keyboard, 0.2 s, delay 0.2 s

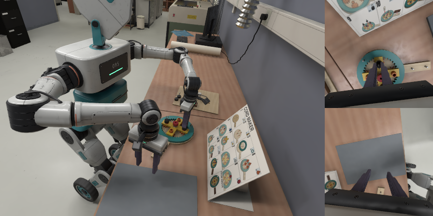R -14 589 430, 0 100 0, -89 0 46, 60. L 178 655 759, 0 100 0, -46 0 -89, 14. Base. Camera 730, 5 59 81, 100 -8 0

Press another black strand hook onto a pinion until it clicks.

L> r23 w8 q6 z4
